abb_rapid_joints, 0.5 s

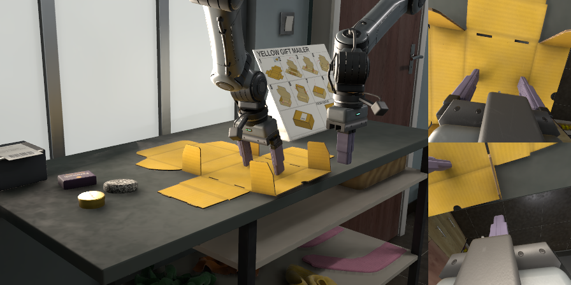R joints 17 17 -105 88 -30 -64 125, 51 -13 54, 0 0 -100, 12 -99 0, 0. L joints -6 27 -51 82 -25 -38 -7, 211 94 18, 4 -29 -95, -99 -15 0, 88. Torso joints 768. Base. Camera -664 906 384, 77 -58 -25, -60 -80 1
T_ROB_R: MoveAbsJ [17.2,16.7,-104.6,87.9,-30.3,-64.5,125.3], vmax, fine, tool0;
T_ROB_R: g_MoveTo 0.0;
T_ROB_L: MoveAbsJ [-5.8,26.6,-50.6,82.1,-24.7,-38.4,-6.6], vmax, fine, tool0;
T_ROB_L: g_MoveTo 87.8;
Set_torso [768.0];
Set_base [0.0,0.0,0.0];

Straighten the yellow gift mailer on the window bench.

T_ROB_R: MoveAbsJ [19.1,18.1,-101.5,88.2,-34.5,-62.6,122.1], vmax, fine, tool0;
T_ROB_R: g_MoveTo 0.4;
T_ROB_L: MoveAbsJ [-5.2,25.6,-51.5,79.5,-23.9,-37.3,-8.0], vmax, fine, tool0;
Set_torso [767.1];
